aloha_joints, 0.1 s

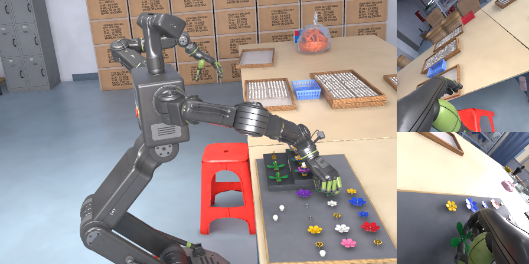R joints 96 56 -123 97 -128 74 -65, 504 -406 15, 0 0 -100, 49 -87 0, 5, tips 18 31 107, 18 59 109, 7 44 69, -10 41 61, -22 40 55. L joints 60 121 -49 124 104 -57 11, 314 456 254, 0 0 -100, -100 0 0, 96, tips 15 12 123, 21 -106 124, 4 -106 125, -13 -107 122, -28 -104 102. Torso joints 347. Base. Camera -154 -1725 815, 17 92 -35, 97 -21 -9
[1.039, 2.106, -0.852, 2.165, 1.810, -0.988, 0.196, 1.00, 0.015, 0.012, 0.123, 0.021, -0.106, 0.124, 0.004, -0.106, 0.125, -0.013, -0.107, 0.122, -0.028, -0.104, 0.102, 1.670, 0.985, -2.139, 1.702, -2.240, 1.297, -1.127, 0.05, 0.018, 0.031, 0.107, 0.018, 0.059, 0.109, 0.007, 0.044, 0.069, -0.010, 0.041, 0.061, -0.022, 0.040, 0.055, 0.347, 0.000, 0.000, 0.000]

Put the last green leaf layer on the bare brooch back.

[1.039, 2.107, -0.852, 2.164, 1.811, -0.989, 0.196, 1.00, 0.015, 0.012, 0.123, 0.021, -0.106, 0.124, 0.004, -0.106, 0.125, -0.013, -0.107, 0.122, -0.028, -0.104, 0.102, 1.720, 0.994, -2.150, 1.724, -2.213, 1.318, -1.145, 0.00, 0.018, 0.034, 0.106, 0.019, 0.054, 0.107, 0.007, 0.044, 0.068, -0.010, 0.041, 0.061, -0.021, 0.040, 0.056, 0.347, 0.000, 0.000, 0.000]
